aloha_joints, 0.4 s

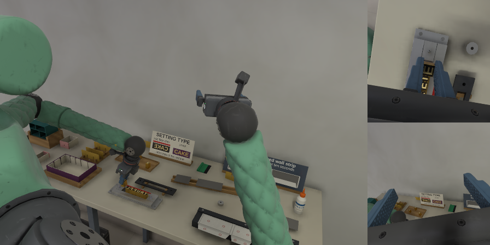R joints 45 25 -15 141 -126 72 22, 618 -66 592, 64 77 -7, 76 -64 -5, 110. L joints 64 66 -87 125 -114 99 -6, 547 376 72, -13 31 -94, 92 39 0, 17. Torso joints 766. Camera 24 -533 859, 63 65 -43, 73 -68 4
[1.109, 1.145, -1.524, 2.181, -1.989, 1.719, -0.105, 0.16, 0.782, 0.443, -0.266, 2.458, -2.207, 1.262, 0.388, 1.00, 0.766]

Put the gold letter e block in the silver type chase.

[1.089, 1.133, -1.532, 2.163, -2.011, 1.701, -0.104, 0.00, 0.782, 0.443, -0.266, 2.458, -2.207, 1.262, 0.388, 1.00, 0.766]
